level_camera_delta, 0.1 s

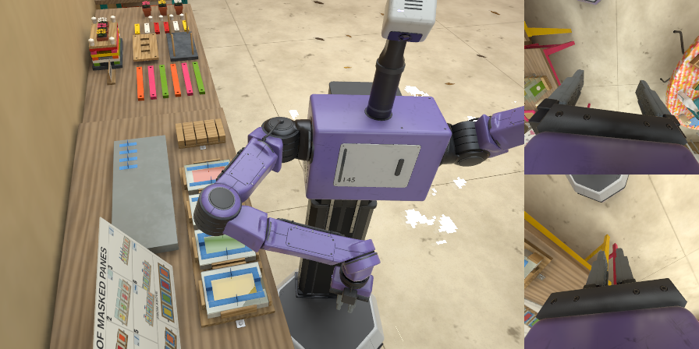R 239 989 580, 1 100 1, 96 0 -29, 18. L 639 632 424, 0 100 1, 100 0 -1, 94. Base. Camera 1054, 2 68 73, 100 -2 0

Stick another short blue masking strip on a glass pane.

R502498504499500500500 L505498506499500500500 B469499552
